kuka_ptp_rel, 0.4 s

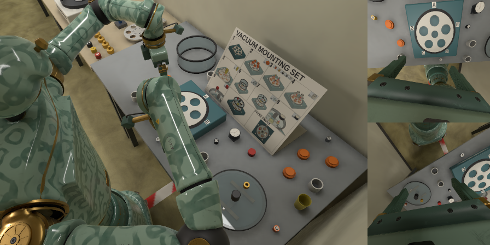R joints 104 25 -74 116 -126 131 -134, 381 -68 258, 1 0 -100, 0 100 0, 110. L joints 106 50 -76 115 151 -133 116, 430 222 263, 1 0 -100, 0 -100 0, 110. Torso joints 296. Base. Camera 343 -414 842, 13 57 -81, 95 -31 -6

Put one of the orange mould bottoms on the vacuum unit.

R: PTP_REL {A1 0.05, A2 -0.28, A3 -0.13, A4 -0.32, A5 -0.05, A6 0.00, A7 -0.04}
L: PTP_REL {A1 -0.24, A2 0.14, A3 0.12, A4 -0.23, A5 -0.15, A6 -0.03, A7 -0.37}
SET_base({forward 3.8, left 0.6, turn_left 1.63})
